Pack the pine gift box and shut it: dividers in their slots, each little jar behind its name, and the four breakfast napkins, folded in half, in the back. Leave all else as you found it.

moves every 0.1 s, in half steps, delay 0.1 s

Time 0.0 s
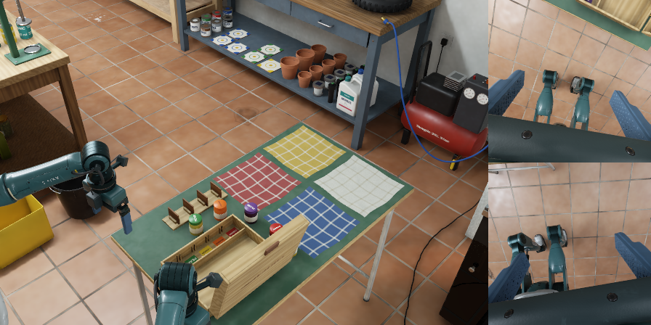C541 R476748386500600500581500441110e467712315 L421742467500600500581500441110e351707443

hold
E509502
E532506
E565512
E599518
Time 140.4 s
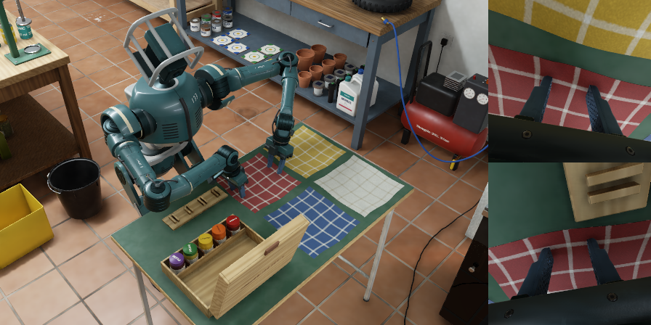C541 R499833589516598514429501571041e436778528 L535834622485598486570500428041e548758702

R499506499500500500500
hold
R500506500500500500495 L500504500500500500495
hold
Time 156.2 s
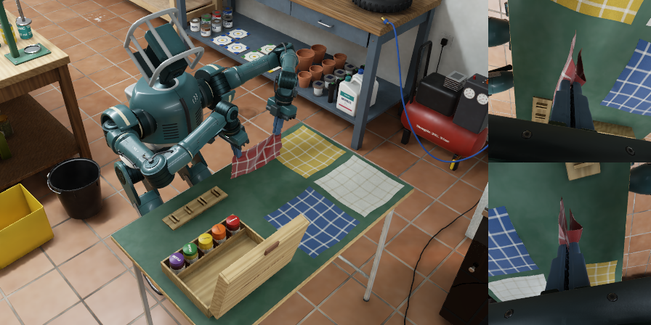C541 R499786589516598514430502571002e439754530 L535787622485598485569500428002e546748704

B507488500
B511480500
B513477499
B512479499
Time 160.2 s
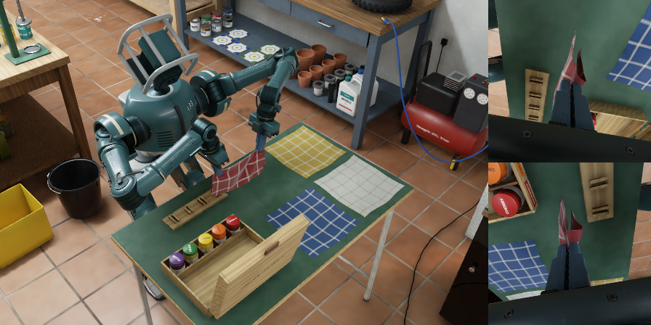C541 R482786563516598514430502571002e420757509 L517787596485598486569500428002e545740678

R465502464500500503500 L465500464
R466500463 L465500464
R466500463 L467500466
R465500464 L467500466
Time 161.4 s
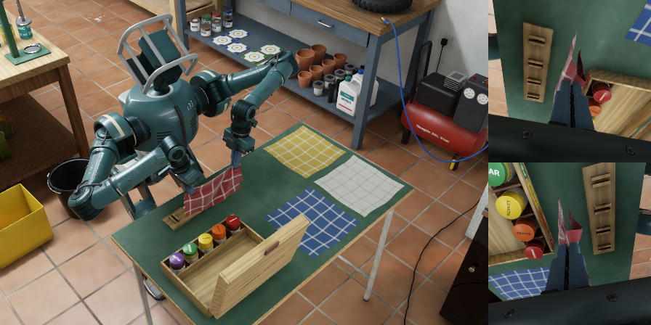C541 R460786540515598514430501571002e390762503 L495787573485598486569500428002e542728648

R465500464 L465500464
R465500464 L465500464
R466502463 L465500464e478486457
R466502463 L468500464e475486457
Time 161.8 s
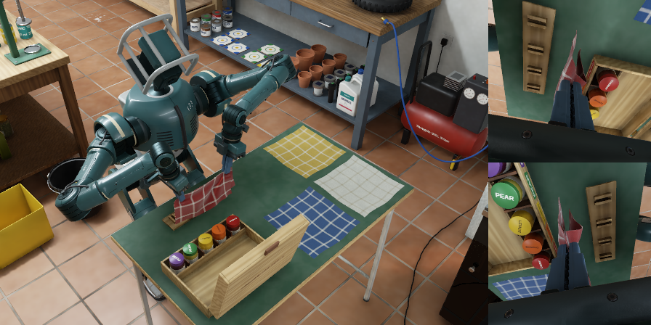C541 R453786533515598514430501571002e380763504 L488788566485598486569500428002e538727638

R468502461 L469500463
R471502458 L469502460
R473504455 L473504458
R477506454 L479506455
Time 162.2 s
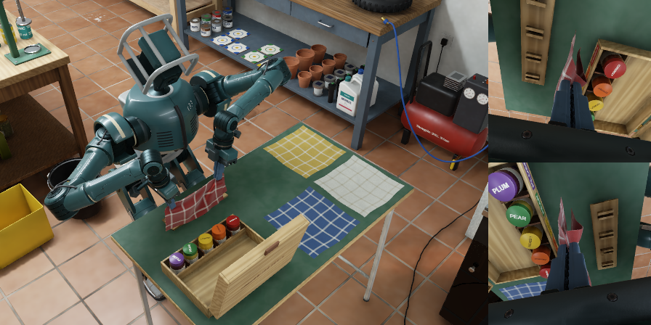C541 R447787524515598514430500571002e371764505 L481788558485598486569500428002e533725629

R487508452 L487508455499500499500
R496510452499500499500 L497510453
R509514453497502497500 L509512453499498499500
R517516456496502499500 L517516456499498499500
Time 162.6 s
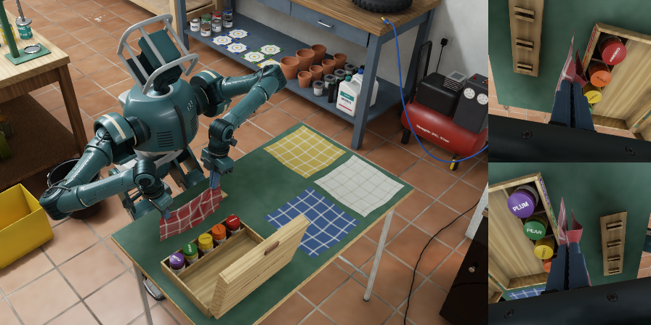C541 R445788515516598514430501571002e367765507 L479790548486598485569499428002e529726620

R524518460e517500494 L526516461497500497500
R529516461497500497500 L532516464497500497500
R532516464 L533516465497500497500
R533518465497502497500 L533518465497498497500
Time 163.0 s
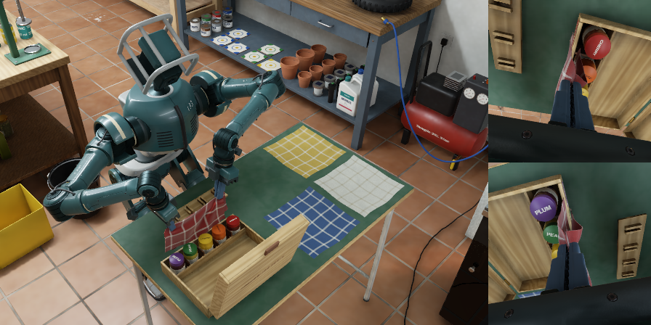C541 R450792506517598512430503571002e370766506 L484793540487598484570497428002e528730615

R532522467496502499500 L534520467497498497500
R530522465496500499500 L533522468497500497500
R529524467496500496500 L530526468497500497500
R527528468496502496500 L530528468496498496500
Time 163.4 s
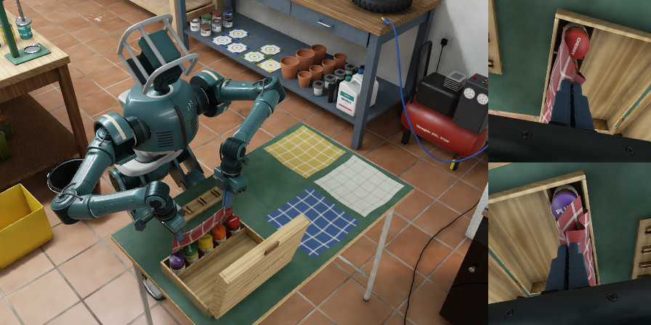C541 R457796499518598511430505572002e375767505 L491797533489598482570495429002e528734612

R527530471496502496500 L529530469e494514486
R527532471 L529532472498498496500
R526532470496500496500 L526532472497500494500
R525530471496502496500 L528530474496500496500
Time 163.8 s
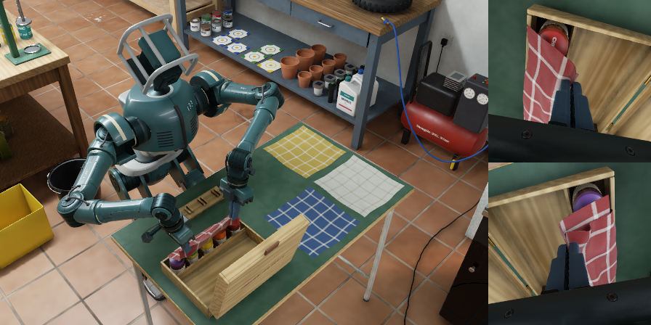C541 R463803493521597509431508572002e379770504 L497804526491598480571492430002e527738609

R521526475494502497500 L522524477
R516520483 L518520481497498497500
R510514487 L512514487
R507508493499500499500 L508508494
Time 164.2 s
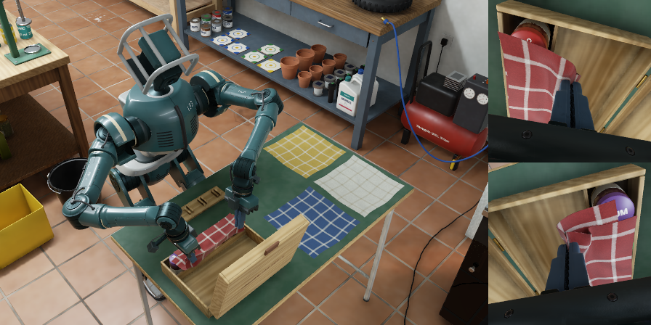C541 R467808488522597506432511572002e383772504 L501809522493597477571489430002e526742606

R504504496 L504504498
hold
hold
hold
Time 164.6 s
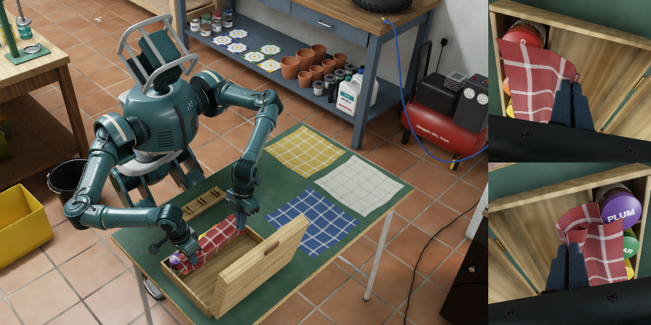C541 R468808488523597506432512572002e384772504 L502810521493597477571488430002e526743606

hold
hold
hold
hold
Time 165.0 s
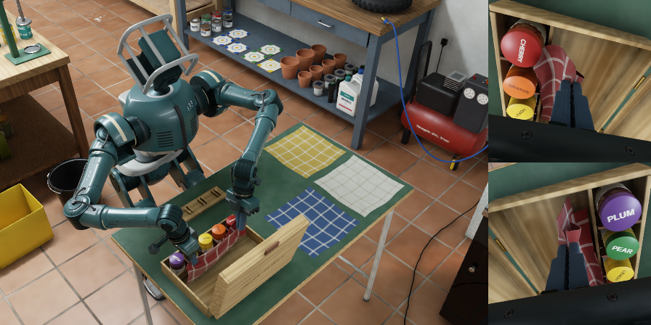C541 R468808488523597506432512572002e383772504 L502809521493597477571488430002e526743606

hold
hold
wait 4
R500502497 L501502499
R501502496 L503504497
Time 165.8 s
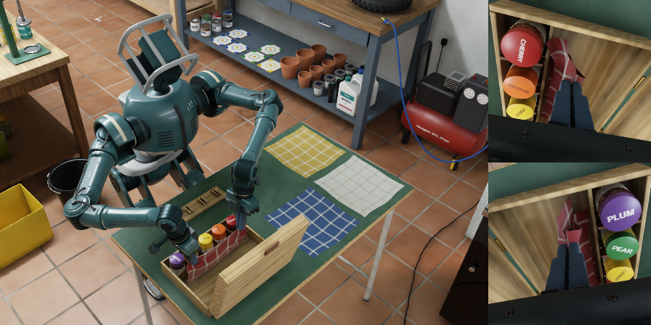C541 R468808488523597506432512572002e383772504 L502809521493597477571488430002e526743606

R505506494 L505506494
R507508493499500499500 L510508493499500499500
R508512488 L511510491
R510512487499502499500 L511514488499500499500
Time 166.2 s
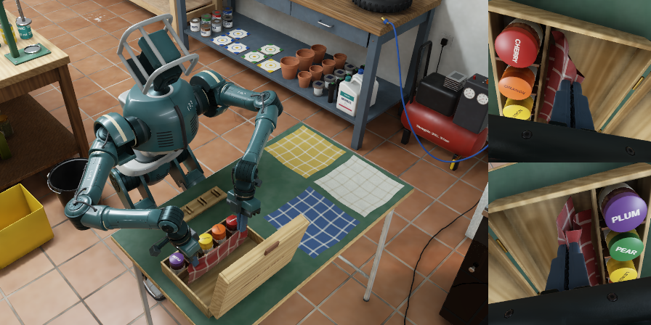C541 R469809487523597505432512572002e384772504 L503811520493597477571488430002e526744605

R512514484499502499500 L514514485500500497500
R512514484 L515514487498498496500
R512514484497500497500 L515514487
R512514484 L515516487
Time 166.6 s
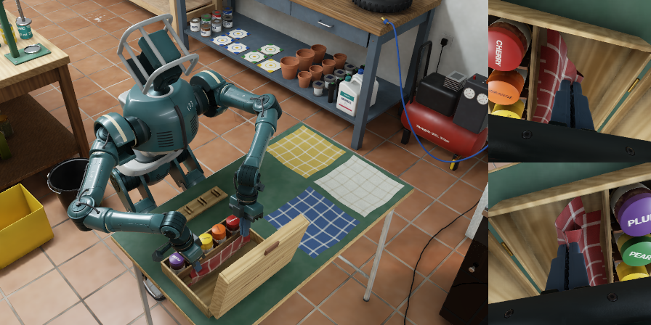C541 R471812484524597505432513573002e387774504 L505813517495597476571486431002e525746603

R512514484 L517516485499500499500
R512514484497502500500 L515514487497500497500
R512514484 L515514487
R512516484497502497500 L515516487498500496500
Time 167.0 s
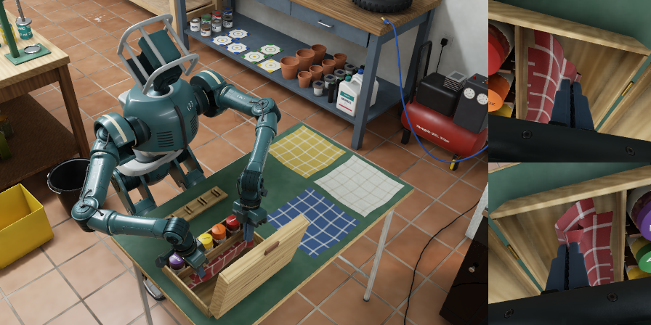C541 R474815481526597504433515573002e389775504 L508816514496597474571485431002e524749602

R512518484497500497500 L515516487
R511516486 L515516487500498497500
R511516486 L515518487499498499500
R511516486497502497500 L515518487497498497500
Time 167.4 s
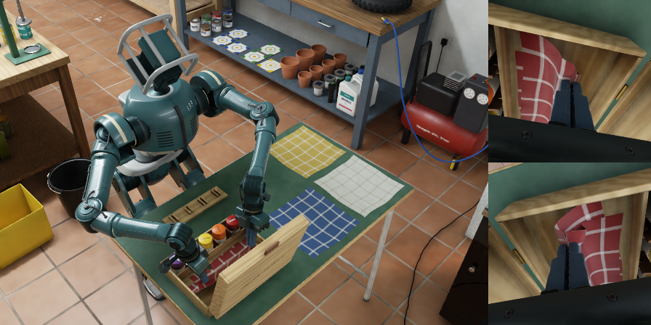C541 R477819478527596502433517573002e392776504 L511820511497596474571483431002e522752600

R511518486 L515518490
R510518487 L514518488500500497500
R510518487497500500500 L514518488500500497500
R508518486496500499500 L512516490
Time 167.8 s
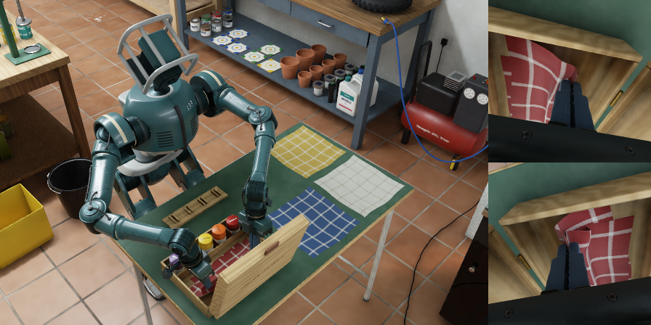C541 R479822475528596502434518573002e394777504 L513823509498596472571482432002e521756598

R508514488 L513514493497500497500
R507512490 L510512493
R504508493 L507510496
L506506497
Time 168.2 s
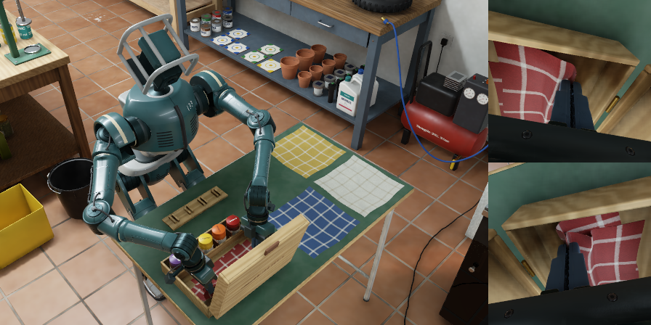C541 R481825473529596500434520573002e397778504 L516826507499596471571480432002e520759597

R500500497
hold
hold
hold
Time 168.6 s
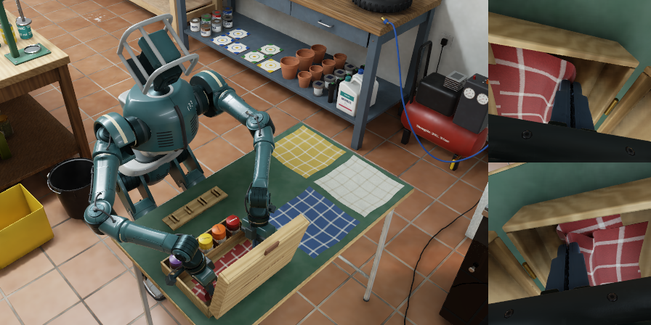C541 R482826473529596500434520573002e397779505 L516827506499596471571480432002e519759596

R499500499499502499518 L501498501501498499518
hold
R500500500500500500500
hold
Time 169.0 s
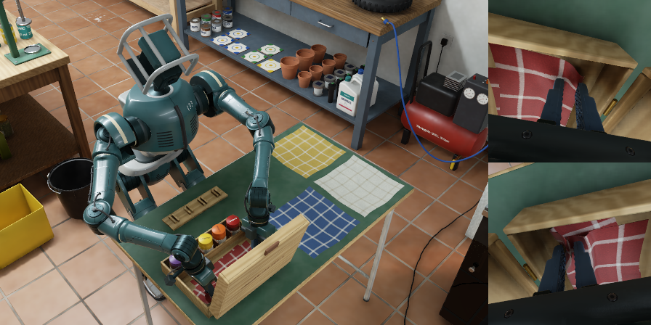C541 R481826472529596499435521573018e397779505 L516827506500596471571480433020e519759596

hold
hold
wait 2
R500496500 L500498500
R500492500 L500494500
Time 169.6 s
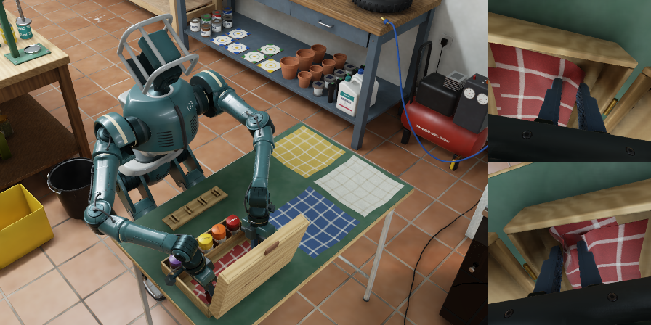C541 R482826473529596500435520573020e397779505 L516827506500596471571480433020e519759596

R501488499 L501488499
R503484497 L503484497
R504476498 L503478497
R504472498 L503472497
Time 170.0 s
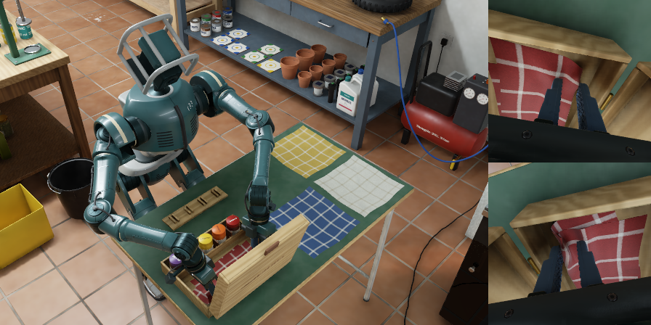C541 R482823472529596500435520573020e397778504 L516824506500596471571480433020e519758596

R503468497 L503468497
R501468499 L501468499499500501500
R500468500 L500468500
R499468501501498501500 L497468503501502501500
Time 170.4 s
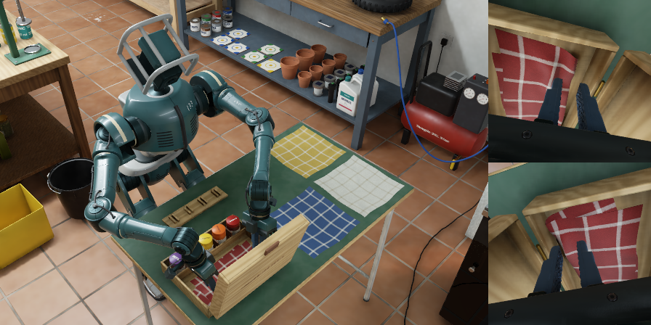C541 R482817472529596500435520573020e398775504 L517818506499596471571480433020e519755596

R495468506503498503500 L493468504
R493468507 L492470506503502503500
R492468509503500503500 L492470509503500503500
R492470509503500503500 L492470512503500503500
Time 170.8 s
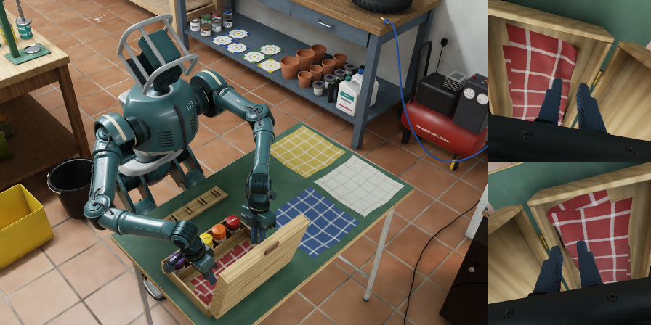C541 R481810473528596501434519572020e399772504 L516811507498596472571482432020e519752597

R492472509503498503500 L490470510503500503500
R492472509503498503500 L492472509503500503500
R492476509503500503500 L492476506503502503500
R495480509503500503500 L493482507503502503500
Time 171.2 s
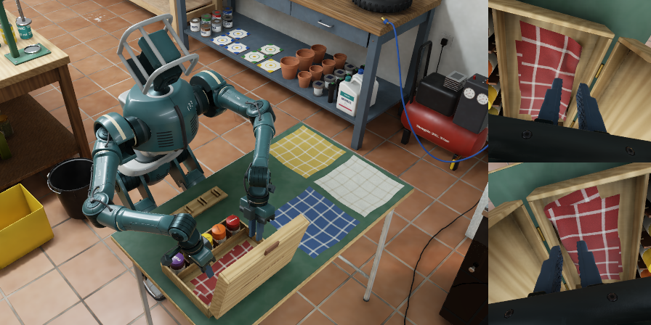C541 R479804475526597503433515572020e398770504 L514805509496597474571484431020e519749598

R496488504 L496488504
R497492503 L497492503
hold
L500498500
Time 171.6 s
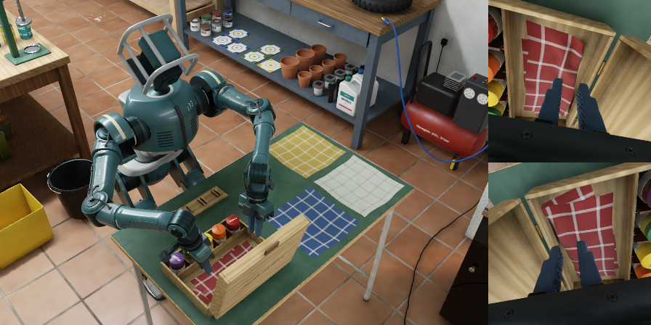C541 R479801476525597504432514572020e398768503 L513803509495597475571486431020e519747599

hold
hold
R500504503501500501526 L499504501501500501526
R499506504 L499506504
R496512507503500503500 L495512509503500503500
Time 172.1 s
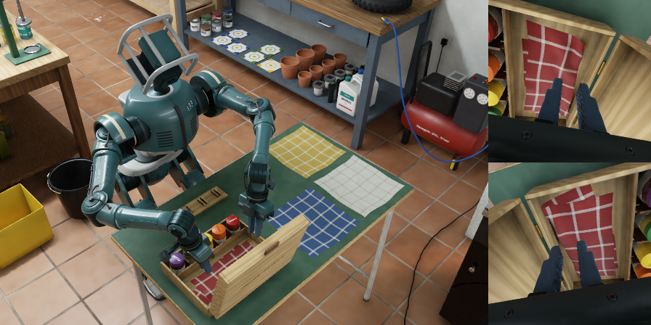C541 R479801476525597505432514572022e398768503 L513803509495597475571486431021e519747599

R492518509503498503500 L492518512503500503500
R489526514504498504500 L489524514504502504500
R488528516506498505500 L489528517506502505500
R488530519506498505500 L486532520507502507500
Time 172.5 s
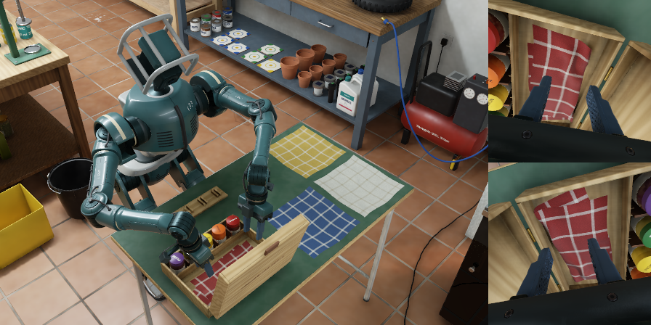C541 R477805478522597507432511572046e397770503 L511806512493597478571489430046e521748599

R486532520506498505500 L486532520507502507500
R486534517506500505500 L488532519507502507500
R488534516506500505500 L489532517506502505500e506508503
R490536513504498504500 L489536514504500504500
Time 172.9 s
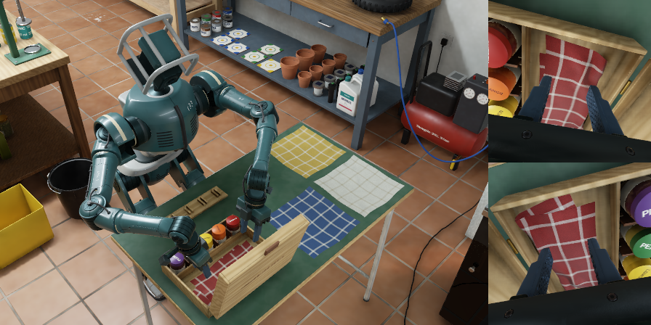C541 R474812482518598511431505572046e395773504 L509813516488598483570496429046e523751600

R492536512503498503500 L492536512504500504500
R495538509 L495538509
R496538504501500501500 L496538504
R499538501 L497538503
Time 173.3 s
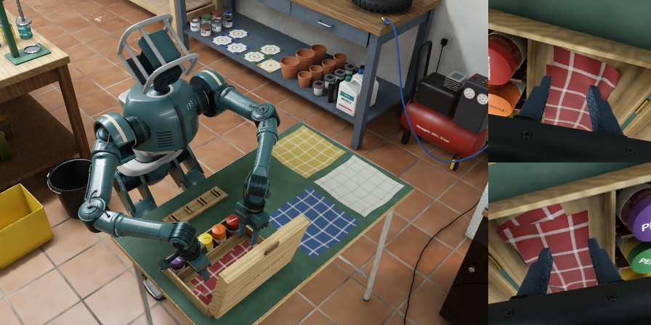C541 R473819484516598513430502571046e394776504 L507820518485598486570500428046e524754600

R500536500 L500536500
R500532500 L500530500
R500526500 L500524500
R500516500 L500518500
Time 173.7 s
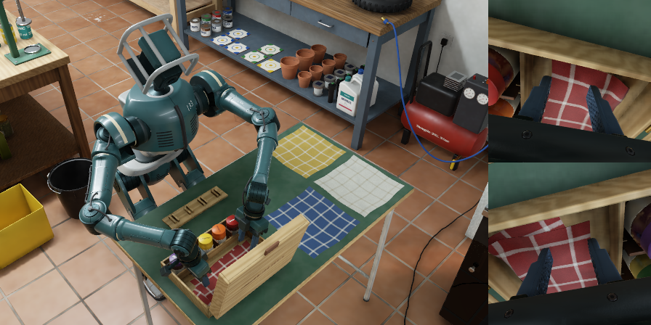C541 R473827484516598514430501571046e394779504 L507828519485598486570500428046e524758600

R500510500 L500512500
hold
hold
R500500500
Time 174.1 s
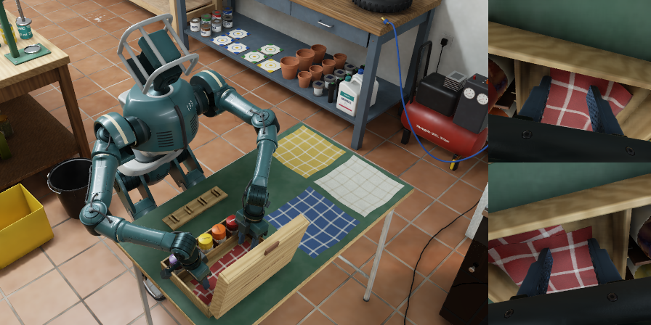C541 R473829484516598514430501571046e393780505 L507830519485598486570500428046e524760600

hold
L501500499
R501502499 L504504496
R503506497 L505508494
R503508497 L504510496
R501506499 L501508499
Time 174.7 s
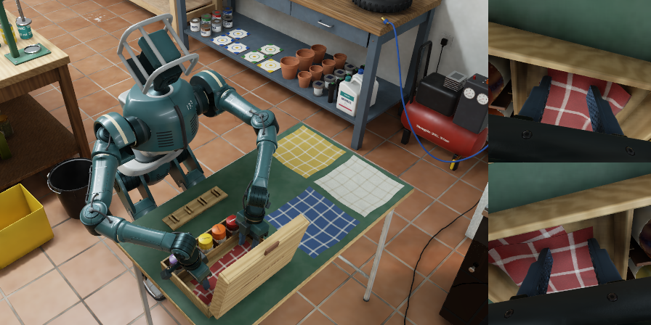C541 R473830484516598514430501571046e394780505 L507831518485598486570500428046e523760599

R500504500 L500506500
R500506500 L500508500
hold
hold
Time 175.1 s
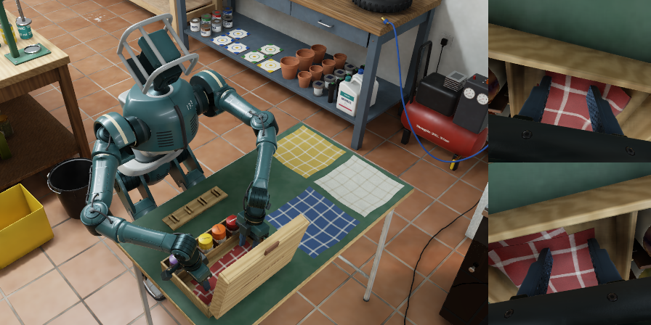C541 R473831484516598514430501571046e394780505 L508832518485598485570500428046e523761599

R500506500
hold
R500508500
L500506500
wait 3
R500506500501500501494 L500506500501500501494
R499506501 L499506501
R497506503500500500490 L497508503500500500490
R496506504 L496508504
